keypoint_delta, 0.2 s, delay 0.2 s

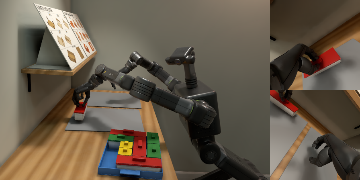R -81 385 1515, 0 100 0, -100 0 -4, 36, tips 15 21 125, 24 72 126, 6 72 125, -10 41 66, -21 40 59. L -270 424 1239, -7 100 1, 99 7 10, 11, tips 15 -33 124, 23 -59 125, 6 -59 125, -10 -43 55, -22 -42 50. Base. Camera 1365, 2 25 97, 100 -7 0

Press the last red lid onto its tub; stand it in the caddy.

R503498500499501501499501501t501500500i500500500m500499500r500500500l500500500 L503463500487499499509500501t502482494i498510496m500509496r500501500l501501500 B500500500
